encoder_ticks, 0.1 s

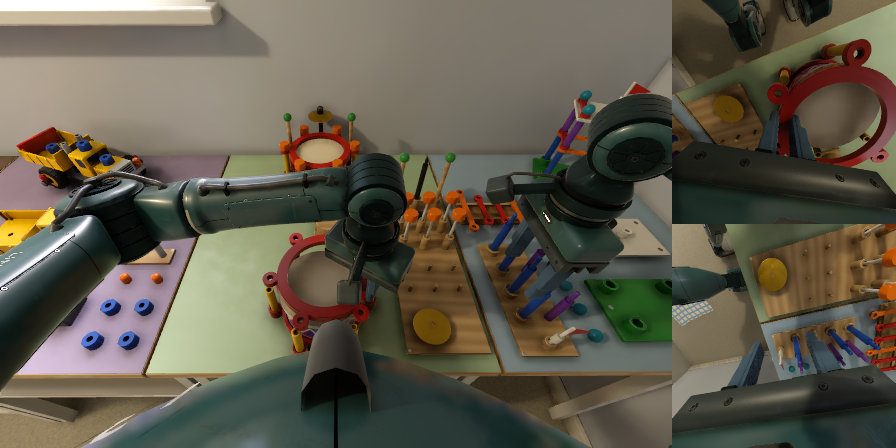R joints 93 70 -92 130 91 -90 -31, 342 -268 189, -1 -1 -100, 100 0 -1, 59. L joints 70 9 -82 104 71 -99 60, 348 -44 125, 0 -1 -100, 54 84 -1, 15. Torso joints 367. Base. Head 0 48. Camera 108 0 545, 67 0 -74, 0 -100 0
3103,2847,997,3522,3084,1023,1698,59,2843,2146,1118,3235,2861,923,2727,15,367,0,0,2048,2048,2594

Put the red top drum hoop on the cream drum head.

3103,2847,997,3522,3084,1023,1698,59,2840,2147,1111,3235,2857,924,2722,9,367,0,0,2048,2048,2594
